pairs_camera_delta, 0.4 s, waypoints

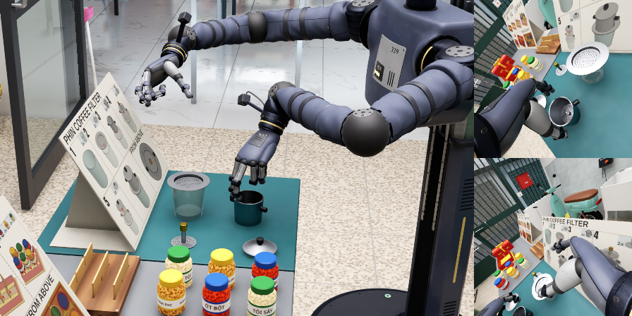R -164 -147 1882, 36 78 -51, -91 16 -38, 88, tips 15 -5 125, 23 98 126, 7 98 125, -10 40 66, -21 39 60. L 28 66 1829, -2 90 43, 61 -33 72, 85, tips 15 3 124, 23 -97 126, 6 -97 126, -10 -40 66, -22 -39 59. Base. Camera 929, 2 -90 -43

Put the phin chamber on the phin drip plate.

R: position x=+0 y=+0 z=+0 grip=-1 thumb thumb_x=+0 thumb_y=+0 thumb_z=+0 middle middle_x=+0 middle_y=+0 middle_z=+0 ring ring_x=+0 ring_y=+0 ring_z=+0 little little_x=+0 little_y=+0 little_z=+0 | L: position x=-1 y=+30 z=+13 rotation rx=+0.0 ry=+0.3 rz=+0.1 grip=-17 thumb thumb_x=+0 thumb_y=-12 thumb_z=+0 index index_x=+0 index_y=+11 index_z=+0 middle middle_x=+0 middle_y=+11 middle_z=+0 ring ring_x=+0 ring_y=+0 ring_z=+0 little little_x=+0 little_y=+0 little_z=+0 | base forward=-1 left=+0 turn_left=+0.0
